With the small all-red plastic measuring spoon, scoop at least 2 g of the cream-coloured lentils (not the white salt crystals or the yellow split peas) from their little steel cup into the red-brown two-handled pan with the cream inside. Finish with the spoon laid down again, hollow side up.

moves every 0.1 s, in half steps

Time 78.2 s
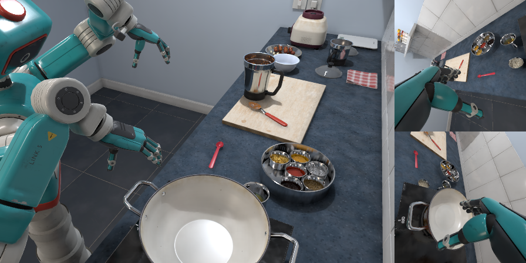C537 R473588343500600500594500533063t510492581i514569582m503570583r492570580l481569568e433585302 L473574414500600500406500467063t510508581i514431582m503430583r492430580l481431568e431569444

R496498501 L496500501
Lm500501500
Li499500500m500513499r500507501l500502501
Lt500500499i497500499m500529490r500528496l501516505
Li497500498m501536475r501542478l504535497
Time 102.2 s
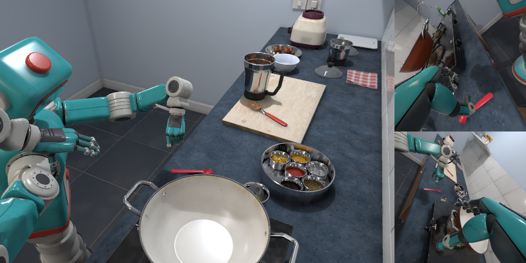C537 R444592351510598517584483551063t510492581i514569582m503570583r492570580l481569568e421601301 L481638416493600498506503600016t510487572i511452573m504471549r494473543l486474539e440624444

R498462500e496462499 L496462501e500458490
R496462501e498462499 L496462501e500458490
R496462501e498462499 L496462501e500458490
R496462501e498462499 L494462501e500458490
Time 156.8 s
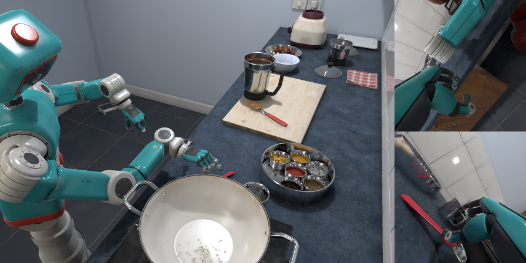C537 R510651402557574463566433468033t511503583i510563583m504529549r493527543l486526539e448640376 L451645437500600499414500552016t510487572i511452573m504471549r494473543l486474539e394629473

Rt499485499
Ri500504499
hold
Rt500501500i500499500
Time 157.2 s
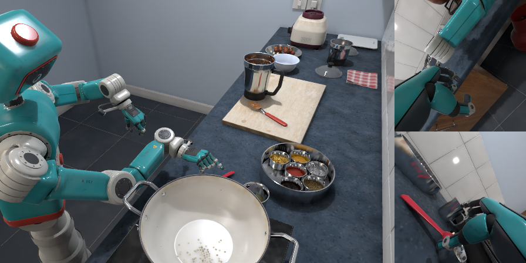C537 R510651402557574463566433468046t510493581i510568582m504529549r493527543l486526539e448640376 L451645437500600499414500552016t510487572i511452573m504471549r494473543l486474539e394629473

R499500496t500515501i500488501
R500502498i500487501
R500504500500500498500t500513500i500489500
R500506500t500501500i500501500e507490504
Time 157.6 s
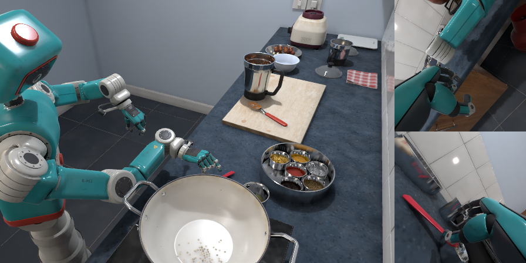C537 R510652403557573463566432468024t510508582i510555583m504529549r493527543l486526539e448639377 L451645437500600499414500552016t510487572i511452573m504471549r494473543l486474539e394629473

R502510500500500498500t500504500i500495500m500500499l500500499e509488504
R502510500499500496500t500501500i500497500m500500501l500500499e506488507
R502508500t500502500i500498500l501500500e502488510
R502508501500498498500i500497499m500500501l500500501e503488512
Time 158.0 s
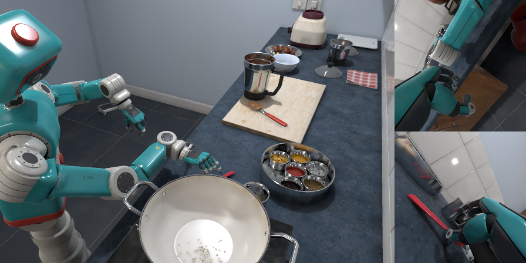C537 R512654404558572462565431468022t510509582i510553583m504529550r493527543l486526539e449637377 L451645437500600499414500552016t510487572i511452573m504471549r494473543l486474539e394629473

R500506500t500507499i500491498m500500499l500500499e504490509
R500504498500500498500t500501500i500498500m500500499l499500500e502490510
R499502496t500501500i500502500l500500501e502490508
Rl500500501e506492507
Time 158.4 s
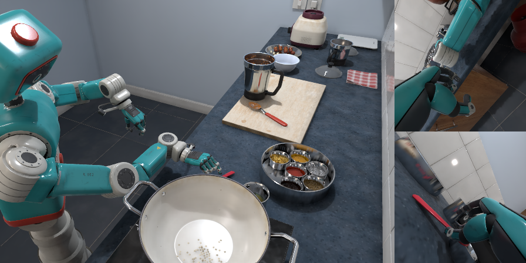C537 R512655404559571462564430469018t510511582i510550583m504529549r493527543l486526539e449636378 L451645437500600499414500552016t510487572i511452573m504471549r494473543l486474539e394629473

hold
R497498497
hold
hold
R502506491
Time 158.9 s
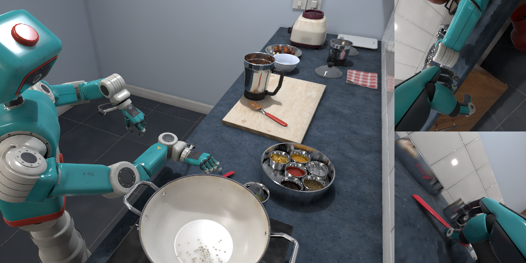C537 R512655404559571462564430469018t510511582i510551582m504529549r493527543l486526540e450636378 L451645437500600499414500552016t510487572i511452573m504471549r494473543l486474539e394629473

R509512487
R509512487
R508510490
R504506491
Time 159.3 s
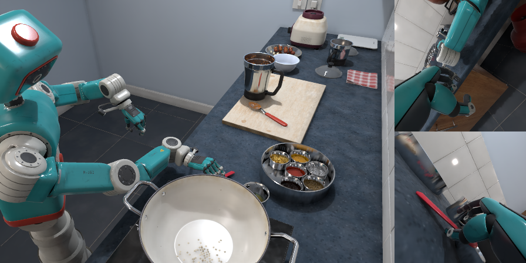C537 R515658403559571462564430469018t510511582i510551582m504529549r493527543l486526540e450635379 L451645437500600499414500552016t510487572i511452573m504471549r494473543l486474539e394629473

R502504491e505486505
hold
hold
hold
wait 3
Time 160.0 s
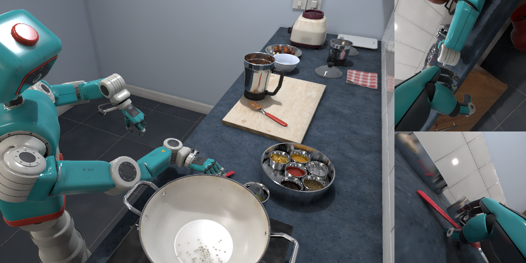C537 R515659402559571462564430469018t510511582i510551582m504529549r493527543l486526540e451633380 L451645437500600499414500552016t510487572i511452573m504471549r494473543l486474539e394629473

R494496493
hold
hold
hold
Rt500506500i500496500
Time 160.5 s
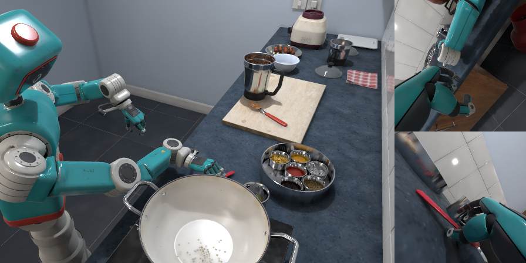C537 R515659402559571462564430469018t510511582i510551582m504529549r493527543l486526540e451634379 L451645437500600499414500552016t510487572i511452573m504471549r494473543l486474539e394629473

hold
Rt500506500i500496500
Rt500505500i500496500
Rt500504500i500496500
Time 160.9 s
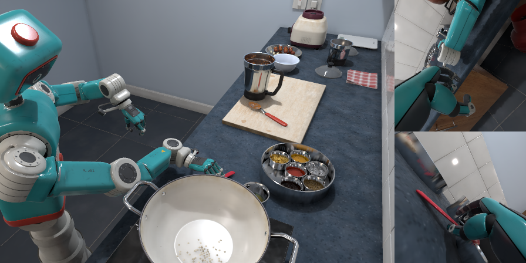C537 R515659402559571462564430469009t510518582i510546582m504529549r493527543l486526540e451634379 L451645437500600499414500552016t510487572i511452573m504471549r494473543l486474539e394629473

Rt500504500i500496500
Rt500505500i500496500
Rt500505500i500496500
Rt499505500i500496500
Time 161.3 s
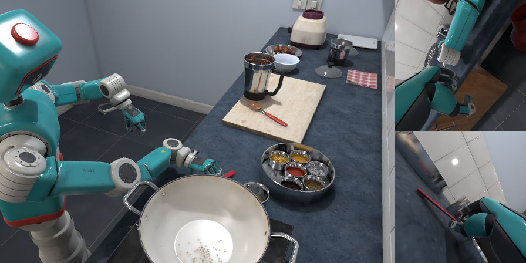C537 R515659402559571462564430469001t510524582i510541583m504529549r493527543l486526540e451634379 L451645437500600499414500552016t510487572i511452573m504471549r494473543l486474539e394629473

Rt499506500i500496500
Ri501496500
Ri500495500
Rt501505498i501496499
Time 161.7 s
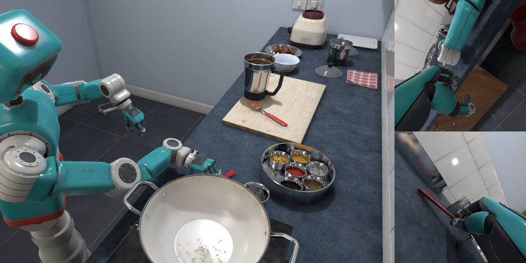C537 R515659402559571462564430469000t509527583i510538584m504529549r493527543l486526540e451634379 L451645437500600499414500552016t510487572i511452573m504471549r494473543l486474539e394629473

Rt502510495i502491496m500500499r500500499l501500498
Rt502512495i502489495m500500498r500500498
hold
Rm500500498r500500498l500500498
Rm500500498r500500498
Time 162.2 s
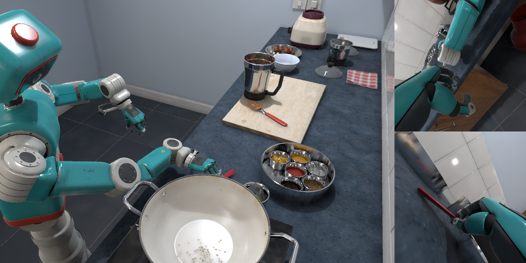C537 R515659402559571462564430469000t510529582i510538583m504529547r493526541l486526537e451634379 L451645437500600499414500552016t510487572i511452573m504471549r494473543l486474539e394629473

R499496494m500500498
Re507490502
R499496494t501511496m500500498r500500498l500500498
hold
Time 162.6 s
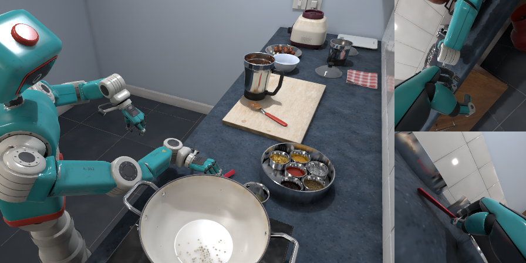C537 R515659402559571462564430469000t510529582i510538583m504529544r494526539l486526536e452633378 L451645437500600499414500552016t510487572i511452573m504471549r494473543l486474539e394629473

R497494495
R497494495i502489495m500500498r500501499l500501499
hold
R497494495e507490502
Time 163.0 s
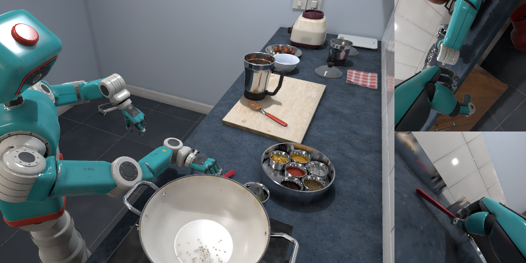C537 R515658402559571462564430469000t510529582i511538582m504529542r494527538l486527534e452633378 L451645437500600499414500552016t510487572i511452573m504471549r494473543l486474539e394629473

Re507488502
hold
R497496497
hold
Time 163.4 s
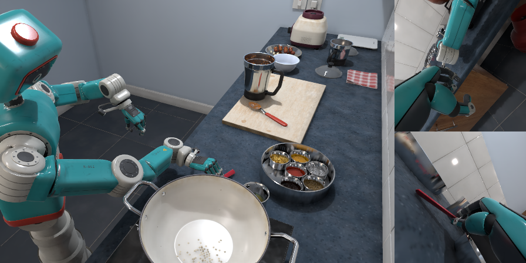C537 R516658402559571462564430469000t509529582i511538582m504529542r494527538l486527534e453632378 L451645437500600499414500552016t510487572i511452573m504471549r494473543l486474539e394628473

hold
R495496495
hold
hold
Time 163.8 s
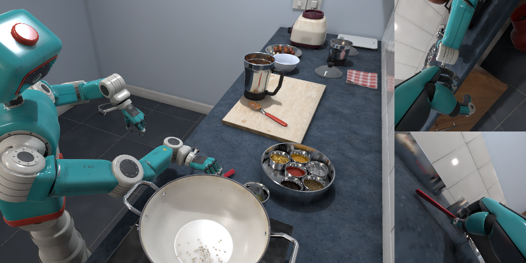C537 R515657402559571462564430469000t509529582i511538582m504529542r494527538l486527534e453632378 L451645437500600499414500552016t510487572i511452573m504471549r494473543l486474539e394628473

hold
R494482499504498507500e516488488
R489468505510496516500e525484476
R484468512516492523500e523482476
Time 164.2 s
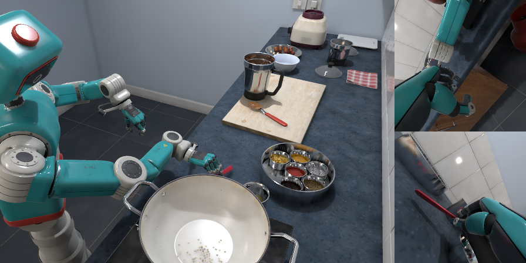C537 R514654403554577467570437467000t509529582i511538582m504529542r494527538l486527534e456630375 L451645437500600499414500552016t510487572i511452573m504471549r494473543l486474539e394629473

R482476519519488526500e515484486
R479486525517486527500
R479490532517484527500
R479494534517482529500
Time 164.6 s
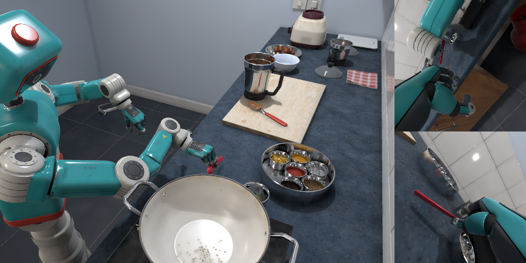C537 R510651410540590483584456469000t509529582i511537582m504529542r494527538l486527534e458628372 L451645437500600499414500552016t510487572i511452573m504471549r494473543l486474539e394629473

R480494536517482529500
R481496533515482527500
R483496531515482527500
R484496527513484530500
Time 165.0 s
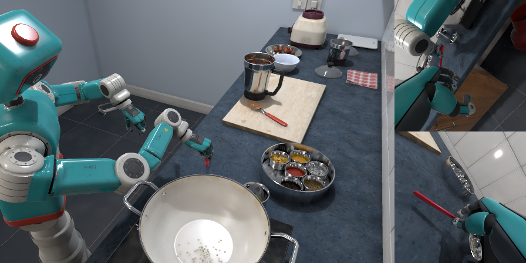C537 R506651418522598497595478477000t509529582i511537582m504529542r494527538l486527534e458626374 L451645437500600499414500552016t510487572i511452573m504471549r494473543l486474539e394629473

R483496523514486532500e503480512
R483498514514488532500e507478504
R485502506514490532500
R483506498512492534500
